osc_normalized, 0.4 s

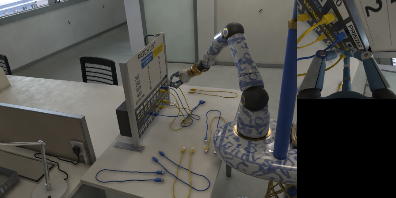R 582 -348 186, 85 -1 -53, 26 -87 42, 5, tips 0 -14 145, 3 1 140, -12 8 145. Base. Camera -5 1121 938, 41 -78 -47, -91 -40 -12

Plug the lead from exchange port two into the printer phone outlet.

[0.058, -0.002, 0.000, -0.003, 0.008, 0.001, 1.00, 0.000, 0.000, 0.000, 0.003, -0.008, -0.006, 0.000, 0.000, 0.000, 0.000, 0.000, 0.000]
